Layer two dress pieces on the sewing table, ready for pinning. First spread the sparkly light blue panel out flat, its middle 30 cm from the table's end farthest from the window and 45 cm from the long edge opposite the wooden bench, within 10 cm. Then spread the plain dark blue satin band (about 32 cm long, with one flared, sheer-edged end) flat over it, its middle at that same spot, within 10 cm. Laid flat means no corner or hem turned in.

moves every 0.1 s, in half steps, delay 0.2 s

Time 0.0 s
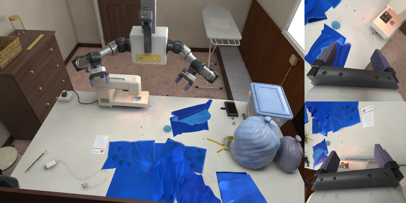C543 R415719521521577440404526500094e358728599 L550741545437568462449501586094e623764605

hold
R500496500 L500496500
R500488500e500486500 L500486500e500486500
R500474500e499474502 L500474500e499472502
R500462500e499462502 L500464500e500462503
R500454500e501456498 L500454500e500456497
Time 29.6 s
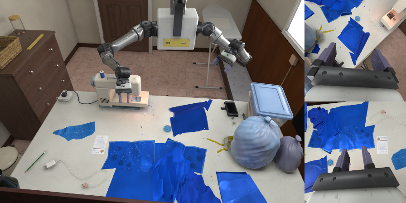C543 R461721480506568427400500492035e416695586 L616703544440568457443501582094e680726609

B505567504
B506564503
B505560503
B505557503
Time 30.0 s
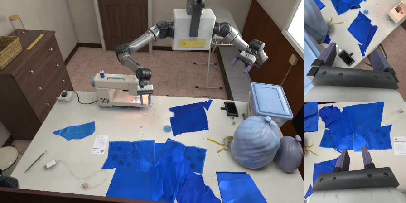C543 R494721476507568427400500491035e447695581 L647703542441568457442501581094e711726608

B505553503
B505549503
B504544503
B504540502
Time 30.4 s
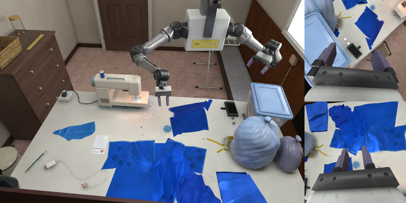C543 R520721473507568427400500490035e473695578 L673703540441568456441501581094e737726607

B504535502
B503529502
B502523501
B502517501
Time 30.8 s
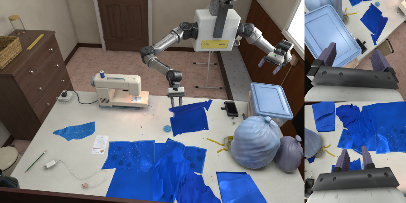C543 R538721470508568427401500489035e492695575 L690703539441568456440501580094e755726606

B501512501
B500506500
hold
hold
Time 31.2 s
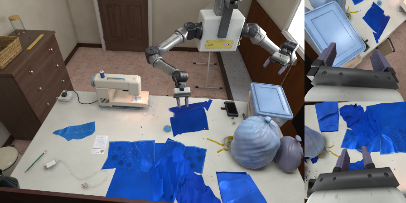C543 R546721470508568427401500489035e500695574 L698703538441568456440501580094e763726606

hold
hold
R503502502
R511512515500498500500
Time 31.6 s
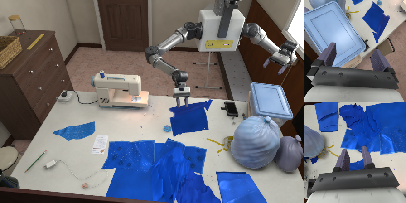C543 R545721470508568427401500489035e500695574 L697703538441568456440501580094e764726606

R523526533502496501500
R536540552502494501500
R546552564503492500500
R549556569503492500500
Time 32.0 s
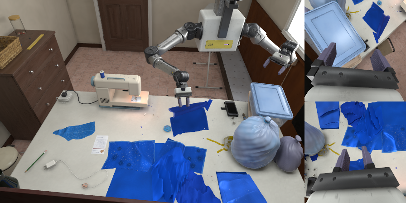C543 R549725475509569428401500487035e500696576 L697703538441568456440501580094e764726606

R551556570502492501500
R550556572502490501500
R550556572503490500500
R551556570503492500500
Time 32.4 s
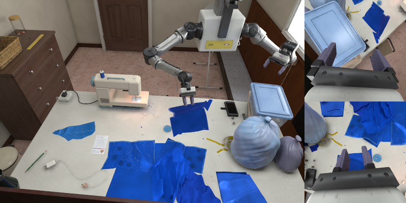C543 R559737490513570429402499481035e497701581 L697703538441568456440501580094e764726606

R551556570503492500500
R551556570503490500500
R550558572503490502500
R550558572503492502500
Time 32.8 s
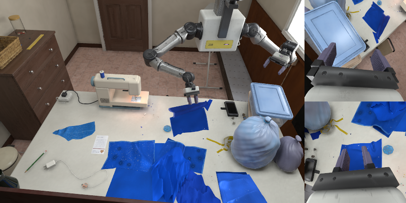C543 R571749506518571432403500475035e496707585 L697703538441568456440501580094e764726606

R553556571503492500500
R553556571503490500500
R551556570502490501500
R549558569502492501500
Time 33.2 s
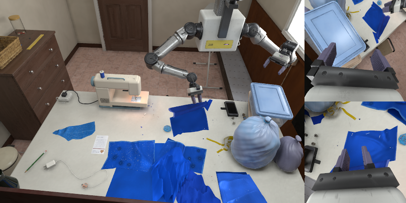C543 R582762522522572434405500468035e498715587 L697703538441568456440501580094e764726606

R549558569503494500500
R550558572503494500500
R549558569502494501500
R548556568502494501500
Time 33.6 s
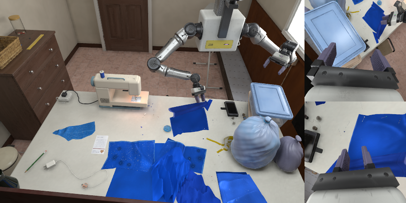C543 R593774537525573437407500463035e503726589 L697703538441568456440501580094e764726606

R544552563503494500500
R533542547
R521528532500496500500
R511512515
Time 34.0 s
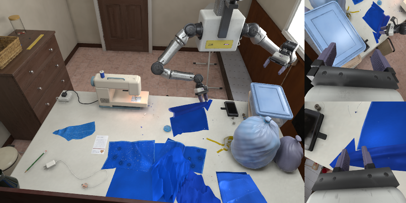C543 R603786551528574439409500459035e510737593 L697703539441568456440501580094e764726606

hold
R500500500
hold
R500504500
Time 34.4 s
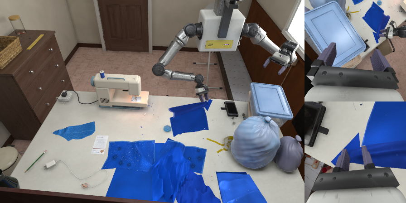C543 R605788554529574439410500457035e512740595 L697703538441568456440501580094e764726606

R499514494502500501500
R501524488
R501526491
R502522497
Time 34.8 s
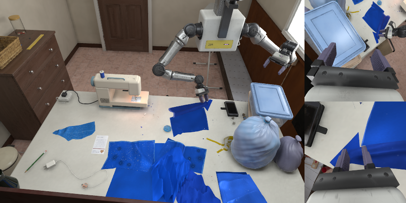C543 R605791553528575440410500457035e512741595 L697703539441568456440501580094e764726606

R500520500
R500518500500500500465
R500512500
R500508500
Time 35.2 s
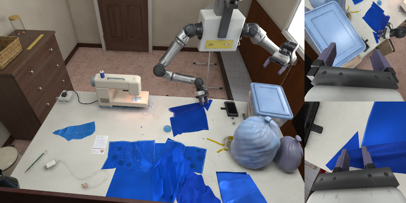C543 R605796553528575440410500457035e514742595 L697703539441568456440501580094e764726606

hold
hold
hold
hold
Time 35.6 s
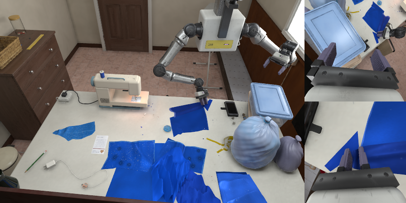C543 R605796552528574439410500457016e514742595 L697703538441568456440501580094e764726606

hold
hold
hold
R494488491
R488466479500500500500
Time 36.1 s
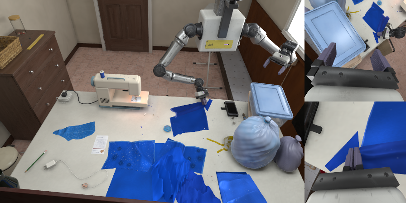C543 R605796552529574439410500457002e514742595 L697703538441568456440501580094e764726606

R484438464497500498500
R479420456
R476412454498500499500
R477412452496500499500
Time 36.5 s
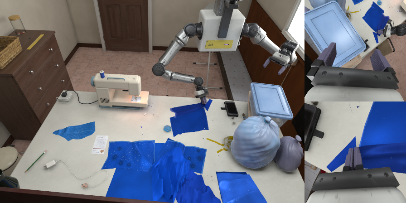C543 R603789548529574439409500457002e511738593 L697703539441568456440501580094e764726606

R477412452
R476416451497500498500
R472416446497500498500
R470418445497500498500
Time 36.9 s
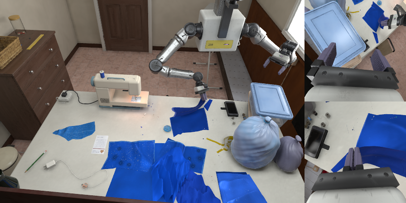C543 R598769538529572437409500457002e506727587 L697703539441568456440501580094e764726606

R467422443
R465426441496500499500
R462428439
R459430437
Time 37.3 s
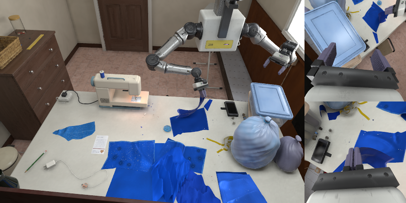C543 R591751526530570436409500457002e501715583 L697703539441568456440501580094e764726606

R455434435498500499500
R454438433
R455440432
R453442431498502499500
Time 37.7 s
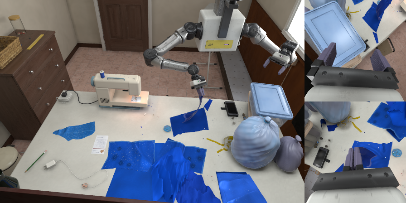C543 R583736512531569435410500457002e497704582 L697703538441568456440501580094e764726606

R452440432
R452442432497500500500
R455444435
R459448440498500499500
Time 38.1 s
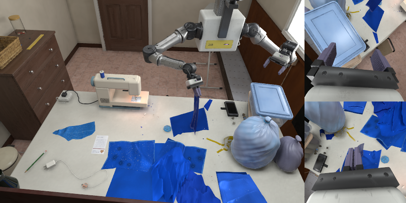C543 R572723497531568434409501458002e496696580 L697703538441568456440501580094e764726606

R467460453
R477474470
R490488486
R498496496
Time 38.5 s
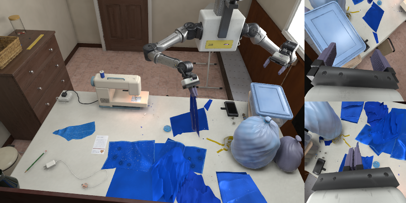C543 R563712484532567433409500458002e497691577 L697703538441568456440501580094e764726606

hold
hold
hold
hold
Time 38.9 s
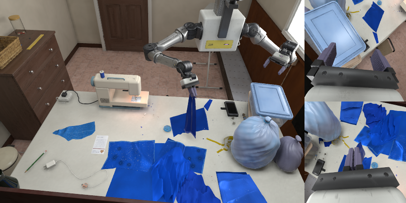C543 R562710482531567433409500458002e498690577 L697703539441568456440501580094e764726606

hold
R497502500
hold
R500500500
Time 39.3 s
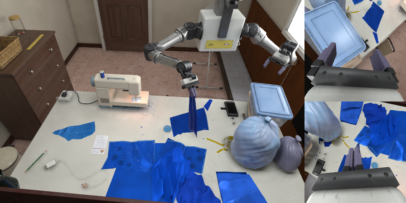C543 R562710482531567433409500458002e497690577 L697703539441568456440501580094e764726606

hold
hold
hold
hold
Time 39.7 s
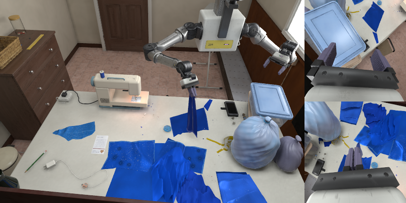C543 R562710482531567433409500458002e497690577 L697703538441568456440501580094e764726606

hold
hold
hold
B500499500
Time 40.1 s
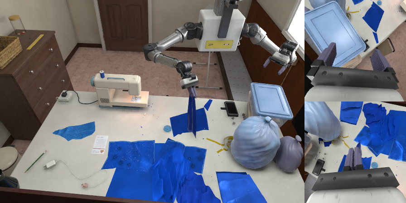C543 R562710482531567433409500458002e497690577 L697703539441568456440501580094e764726606

B500495500
B499490500
B498485500
B498480500
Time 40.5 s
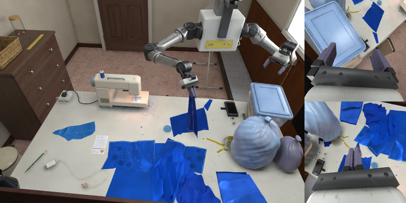C543 R562710482531567433409500458002e497690577 L697703538442568456440501580094e763726606

B497475500
B497470501
B497465501
B495460500
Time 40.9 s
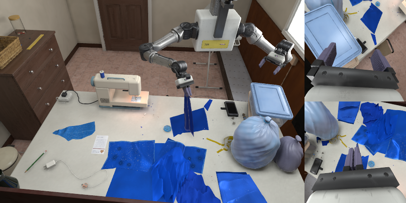C543 R553710483531567433409500458002e488690578 L688703539441568456440501580094e755726607

B495456500
B495452501
B494448501
B494444500
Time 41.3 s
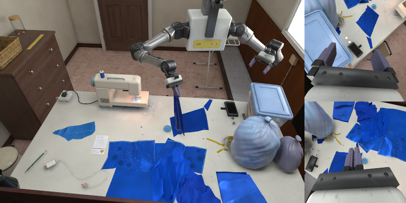C543 R536711485531567433409500458002e471690579 L671703541441568456440501580094e738726608

B494441500
B493438501
B493436501
B493433501
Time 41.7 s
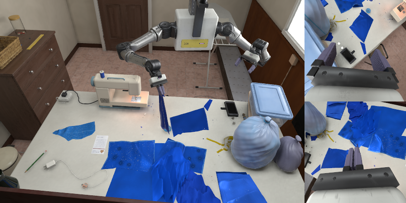C543 R512710487532567433409500458002e447690581 L647703543442568456440501580094e713726611

B492431501
B492430501
B492429501
B491427501
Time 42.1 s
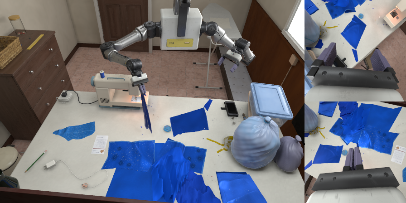C543 R483710489532567433410500457002e418690583 L618703546442568455440501580094e684726614

B491427500
B492427500
B492427501
B492427501
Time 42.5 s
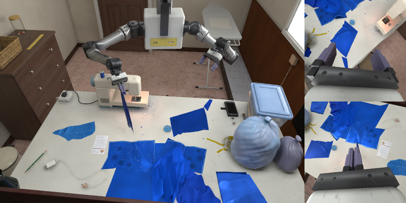C543 R451710492532567433410500457002e386690586 L586703550442568455440501580094e652726617

B492429501
B491430501
B492432501
B493434501
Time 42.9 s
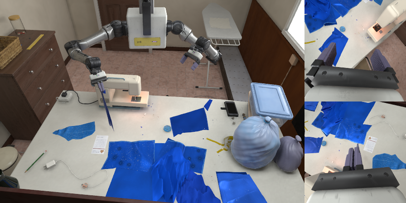C543 R420710495532567433410500457002e354690589 L554703552442568455439501580094e620726621

B492437501
B492440500
B493442500
B494446501
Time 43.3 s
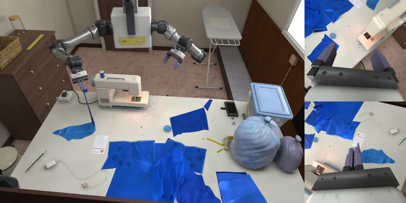C543 R391710497532567434410500456002e325690591 L525703555442568455439501579094e591726624

B494450501
B494454500
B495458500
B495463501
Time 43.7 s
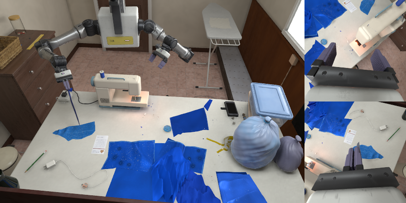C543 R367710499532567434410500456002e301690593 L501703558442568455439501579094e567726626

B496467501
B497472500
B497477500
B498482500
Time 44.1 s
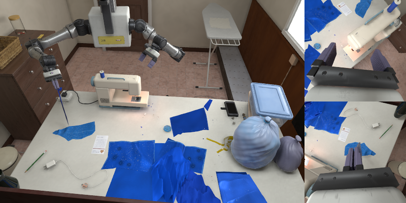C543 R350710501532567434410500456002e284690594 L485704560442568455439501579094e550726628

B498487500
B499493500
hold
hold
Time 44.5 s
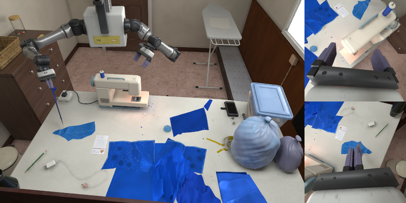C543 R342710502532567434410500456002e276690595 L476703560442568455439501579094e542726629

hold
hold
hold
hold
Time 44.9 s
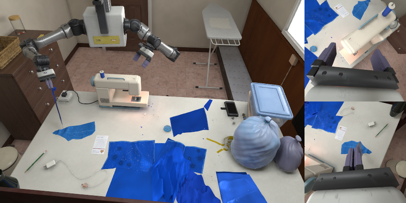C543 R342710502533567434410500456002e275690595 L476703560442568455439501579094e541726629

hold
hold
hold
hold
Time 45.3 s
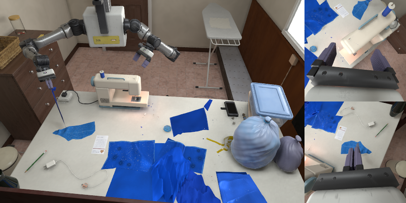C543 R342710502532567434410500456002e275690595 L476703560442568455439501579094e541726629

hold
R478504489500506500500
R454510475502512501500
R429514462502516501500
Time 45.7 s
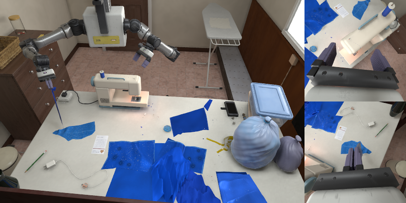C543 R342710502532567434410500456002e275690595 L476703560442568455439501579094e541726629

R413516454502520501500
R405518451502524501500
R411524452502524501500
R453542462502518501500
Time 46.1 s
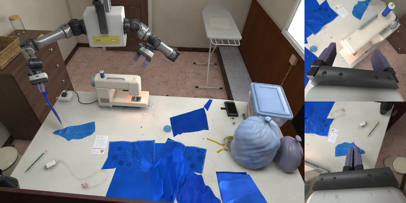C543 R327713494524569431406500467002e275691596 L476703560442568455439501579094e541726629

R504562473502512501500
R545572488
R567570498
R575568504
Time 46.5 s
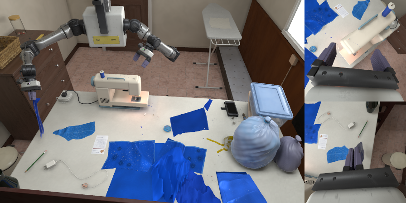C543 R317722486514570430402500480002e278694593 L476703560442568455439501579094e541726629

R577566502502498501500
R577566502
R575568501
R574568503501498498500
